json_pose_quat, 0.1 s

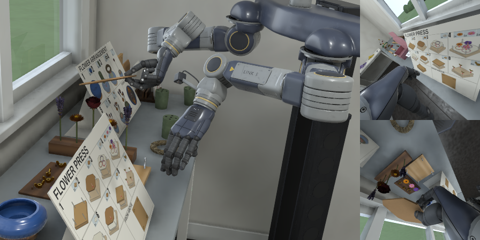R 485 -140 311, 96 -15 -22, -14 38 -91, 0, tips 15 38 124, 24 52 125, 7 53 125, -10 43 56, -22 42 51. L 451 211 211, 1 -1 -100, -84 -54 0, 96, tips 15 12 123, 21 -106 124, 4 -106 125, -13 -107 122, -28 -104 102. Base. Camera 879 1170 730, -37 -85 -37, -93 36 9
{"right": {"position": [0.485, -0.140, 0.311], "rotation": [0.486, -0.390, 0.675, -0.395], "gripper": 0.000, "thumb": [0.015, 0.038, 0.124], "index": [0.024, 0.052, 0.125], "middle": [0.007, 0.053, 0.125], "ring": [-0.010, 0.043, 0.056], "little": [-0.022, 0.042, 0.051]}, "left": {"position": [0.451, 0.211, 0.211], "rotation": [0.002, 0.877, -0.480, 0.007], "gripper": 0.096, "thumb": [0.015, 0.012, 0.123], "index": [0.021, -0.106, 0.124], "middle": [0.004, -0.106, 0.125], "ring": [-0.013, -0.107, 0.122], "little": [-0.028, -0.104, 0.102]}, "base": [0.000, 0.000, 0.000]}

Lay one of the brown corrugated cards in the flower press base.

{"right": {"position": [0.483, -0.107, 0.271], "rotation": [0.456, -0.463, 0.651, -0.393], "thumb": [0.017, 0.049, 0.120], "index": [0.023, 0.047, 0.123], "middle": [0.006, 0.049, 0.123], "ring": [-0.011, 0.042, 0.056], "little": [-0.021, 0.041, 0.051]}}
